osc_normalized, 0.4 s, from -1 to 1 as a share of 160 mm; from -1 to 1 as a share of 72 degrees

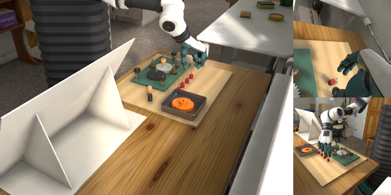R 513 -476 65, 0 0 -100, 96 28 0, 34, tips 15 22 125, 23 71 125, 6 72 125, -10 40 66, -22 39 60. Base. Camera 305 -1421 550, 3 83 -56, 100 -3 1

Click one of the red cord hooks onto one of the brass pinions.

[0.006, -0.007, -0.118, 0.000, 0.000, 0.000, 0.54, 0.006, 0.085, -0.023, -0.003, -0.037, -0.006, 0.000, -0.043, -0.013, 0.000, 0.000, 0.000, 0.000, 0.000, 0.000, 0.000, 0.000, 0.000]
